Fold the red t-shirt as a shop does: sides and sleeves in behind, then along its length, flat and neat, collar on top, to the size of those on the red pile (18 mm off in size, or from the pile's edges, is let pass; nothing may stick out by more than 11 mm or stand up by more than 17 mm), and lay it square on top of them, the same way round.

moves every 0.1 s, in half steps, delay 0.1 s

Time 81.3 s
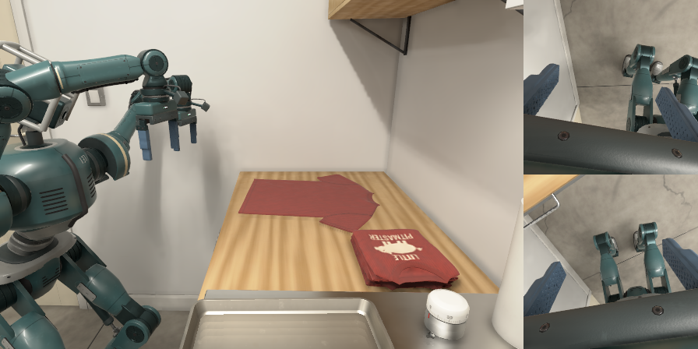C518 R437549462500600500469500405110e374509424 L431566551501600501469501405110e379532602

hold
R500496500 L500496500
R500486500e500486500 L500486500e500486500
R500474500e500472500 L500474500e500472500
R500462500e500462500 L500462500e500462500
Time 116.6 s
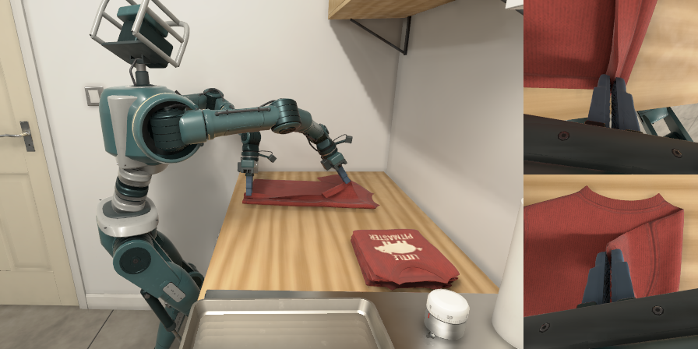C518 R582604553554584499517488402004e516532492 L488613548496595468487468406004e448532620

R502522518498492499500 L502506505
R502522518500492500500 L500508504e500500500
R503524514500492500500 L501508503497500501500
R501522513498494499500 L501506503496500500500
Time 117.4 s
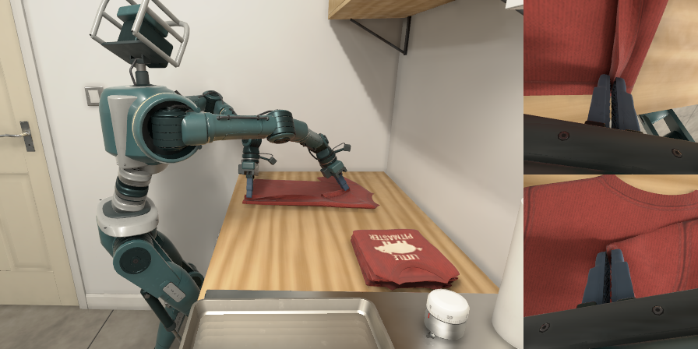C518 R583613559554584503527486405004e513540499 L488616550496593464488464408004e447535622

R502514507501496498500 L501504503
hold
R500504500
hold
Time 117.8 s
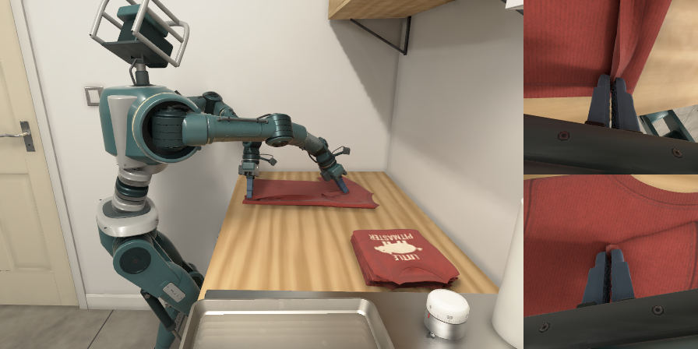C518 R583616560554584505530486405004e513543500 L488616551495593463488463408004e446536622

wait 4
L501502498
hold
hold
hold
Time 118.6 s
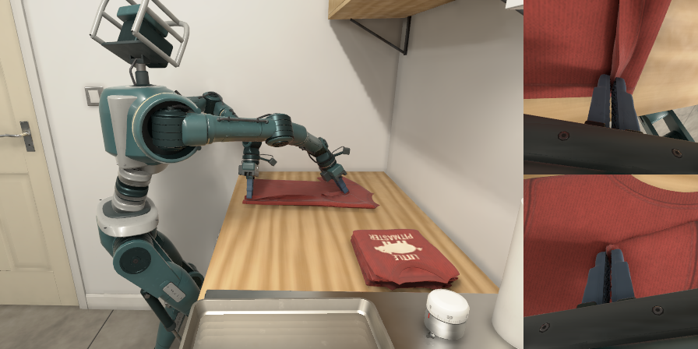C518 R583616560554584505530487405004e513543500 L488617550495593463488463408004e446536622

R501500503499500502516 L499500502503500499516
R500500504501500503500 L500500504507500498500
R497502507 L502500507509500499500
R497500507504500501500 L502500507509500499500
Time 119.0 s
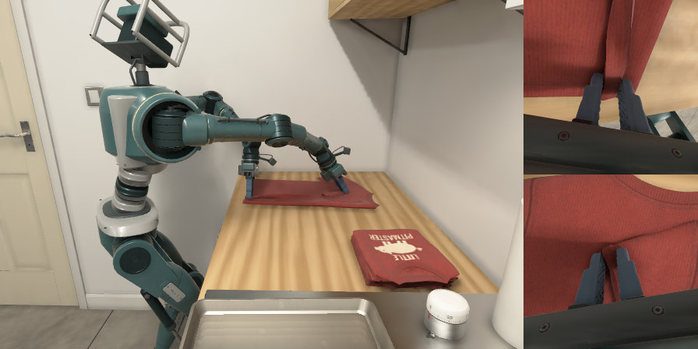C518 R583616561553584505530487405020e512543501 L488617551496594466487466407020e447535622

R497498507504500501500 L501500509509500499500
R499498508504500501500 L501500509511500500500
R499498508504500501500 L502500507511500498500
R497500507504500501500 L502500507511500498500
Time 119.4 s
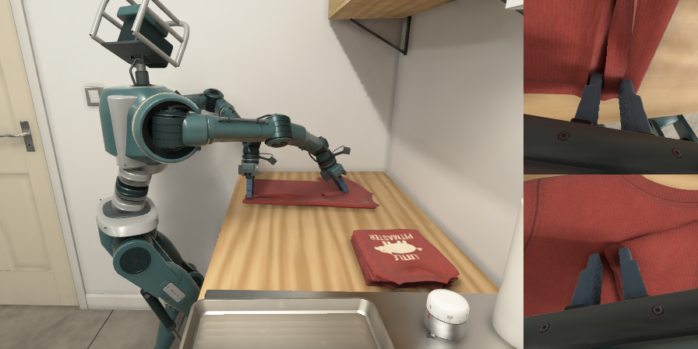C518 R582616563553585508530490405020e512543501 L489617552496596473487473405020e448533620

R498500506504500501500 L500498506509500499500
R499500504 L500498504506500500500
R499500502502500501500 L500500504504500500500
hold
